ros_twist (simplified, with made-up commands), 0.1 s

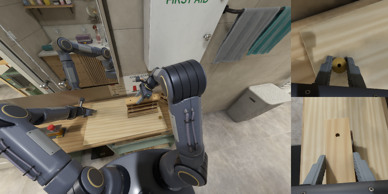R 475 -47 222, -1 57 -82, 100 1 0, 47. L 580 331 29, 51 -27 -82, -46 -89 0, 25. Base. Camera 49 -14 743, 63 -13 -76, -20 -98 0

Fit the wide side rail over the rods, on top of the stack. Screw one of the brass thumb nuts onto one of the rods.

right_twist: {linear: {x: 0.065, y: 0.004, z: -0.005}, angular: {x: 0.00, y: 0.00, z: 0.00}}
right_gripper: {position: 0.039}
left_twist: {linear: {x: 0.000, y: 0.000, z: 0.000}, angular: {x: 0.00, y: 0.00, z: 0.00}}
left_gripper: {position: 0.017}
cmd_vel: {linear: {x: 0.000, y: 0.000}, angular: {z: 0.00}}
